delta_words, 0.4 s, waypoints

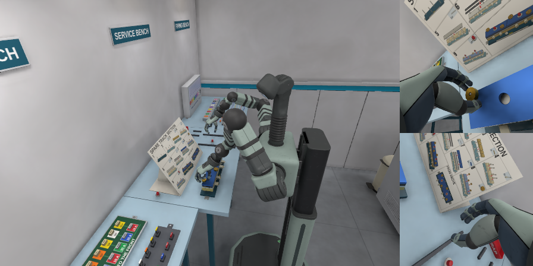R 39 696 1288, 0 100 0, -98 0 -19, 32, tips 13 17 105, 20 61 105, 5 62 105, -8 34 55. L -23 756 876, 0 100 -1, 99 0 12, 30, tips 13 -18 105, 20 -60 105, 5 -60 105, -8 -34 56. Base. Camera 842, -3 48 88, 100 6 0

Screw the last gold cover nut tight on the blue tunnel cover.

R left 1 tipaway 0 close 1t500500500i500500500m500501499r500500500 L down 1 ccw 23 close 1t500498500i500501500m500500500r500500500 B500500500
